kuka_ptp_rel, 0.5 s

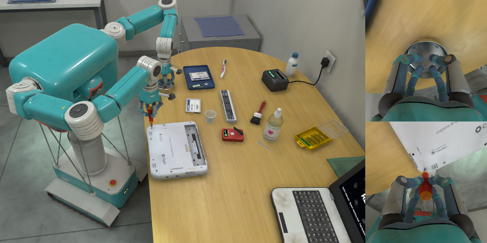R joints 104 32 -65 91 100 -100 -151, 442 -24 875, -2 -1 -100, -59 -81 2, 17, tips 0 -15 121, 14 0 122, 0 15 122, -16 0 122. L joints 81 87 -70 140 -85 81 16, 332 292 775, 0 0 -100, 58 -82 0, 22, tips 0 18 123, 18 0 123, 0 -18 123, -18 0 123. Torso joints 250. Base. Camera 921 -764 1674, -30 65 -69, 90 44 3

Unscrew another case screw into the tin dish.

R: PTP_REL {A1 0.86, A2 0.48, A3 -0.33, A4 -0.29, A5 1.37, A6 0.19, A7 17.99}
R: GRIP(1.9)
R: SET_thumb({thumb_x 0.0, thumb_y -1.0, thumb_z 1.5})
R: SET_index({index_x 0.9, index_y 0.5, index_z 1.4})
R: SET_middle({middle_x 0.0, middle_y 0.5, middle_z 1.0})
R: SET_ring({ring_x -1.0, ring_y 0.5, ring_z 1.5})
L: PTP_REL {A1 -0.01, A2 0.00, A3 -0.01, A4 0.07, A5 -0.04, A6 -0.01, A7 0.07}
L: GRIP(21.9)
